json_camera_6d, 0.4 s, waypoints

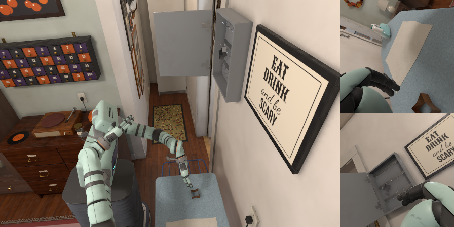R -217 31 930, 19 -61 77, 86 -28 -44, 81, tips 13 -10 103, 18 89 104, 3 90 105. L 104 376 1149, 41 77 50, -9 -51 86, 68, tips 13 1 105, 18 -79 106, 3 -80 105. Camera 1972, -7 -80 -60
{"right": {"position": [-0.217, 0.031, 0.930], "rotation": [-0.478, -0.742, -0.469, 0.856, -0.276, -0.437], "gripper": 0.081, "thumb": [0.013, -0.010, 0.103], "index": [0.018, 0.089, 0.104], "middle": [0.003, 0.090, 0.105]}, "left": {"position": [0.104, 0.376, 1.149], "rotation": [-0.909, 0.395, 0.135, -0.092, -0.507, 0.857], "gripper": 0.068, "thumb": [0.013, 0.001, 0.105], "index": [0.018, -0.079, 0.106], "middle": [0.003, -0.080, 0.105]}}

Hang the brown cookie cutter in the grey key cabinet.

{"right": {"position": [-0.216, 0.032, 0.930], "rotation": [-0.478, -0.741, -0.472, 0.857, -0.278, -0.433], "gripper": 0.081, "thumb": [0.013, -0.010, 0.103], "index": [0.018, 0.089, 0.104], "middle": [0.003, 0.090, 0.105]}, "left": {"position": [0.118, 0.405, 1.152], "rotation": [-0.908, 0.398, 0.133, -0.096, -0.506, 0.857], "gripper": 0.063, "thumb": [0.013, -0.002, 0.105], "index": [0.018, -0.078, 0.106], "middle": [0.003, -0.077, 0.105]}}
